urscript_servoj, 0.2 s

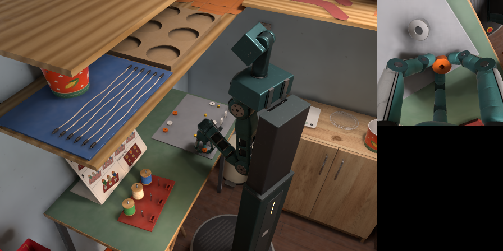R joints -14 -15 139 -34 -99 -134, 305 -8 905, 0 0 -100, -70 71 0, 25, tips 0 -18 153, 19 11 152, -19 11 153. Torso joints 722. Base. Camera -610 916 2223, 56 -50 -66, -66 -75 1
servoj([-0.2384, -0.2695, 2.4341, -0.5936, -1.7235, -2.3360])
rq_move(212)
set_thumb([0.000, -0.018, 0.153])
set_index([0.019, 0.011, 0.152])
set_middle([-0.019, 0.011, 0.153])
set_torso([0.722])
set_base([0.000, 0.000, 0.0000])

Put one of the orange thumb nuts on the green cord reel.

rq_move(238)
set_thumb([0.000, -0.005, 0.147])
set_index([0.006, 0.004, 0.146])
set_middle([-0.002, 0.001, 0.144])
set_torso([0.726])
set_base([0.000, 0.000, 0.0001])
